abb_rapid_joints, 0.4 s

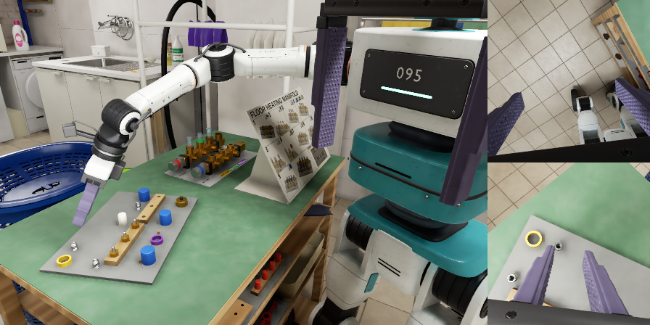R joints 90 43 -109 64 -104 55 -126, 674 -415 893, 41 -19 -89, -42 -91 0, 40. L joints 116 32 -81 79 -71 115 -127, 474 183 1207, 0 0 -100, 0 -100 0, 128. Torso joints 389. Base. Camera 737 354 1328, -51 -76 -41, -83 55 1
T_ROB_R: MoveAbsJ [90.1,43.3,-108.8,63.5,-104.1,55.3,-125.8], vmax, fine, tool0;
T_ROB_R: g_MoveTo 39.9;
T_ROB_L: MoveAbsJ [115.5,31.6,-81.5,78.9,-71.4,114.9,-126.9], vmax, fine, tool0;
T_ROB_L: g_MoveTo 128.0;
Set_torso [388.6];
Set_base [0.0,0.0,0.0];

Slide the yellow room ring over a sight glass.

T_ROB_R: MoveAbsJ [84.6,31.1,-106.0,46.1,-100.8,49.2,-137.0], vmax, fine, tool0;
T_ROB_L: MoveAbsJ [115.5,31.6,-81.5,78.9,-71.3,114.9,-126.9], vmax, fine, tool0;
Set_base [0.0,0.1,0.0];
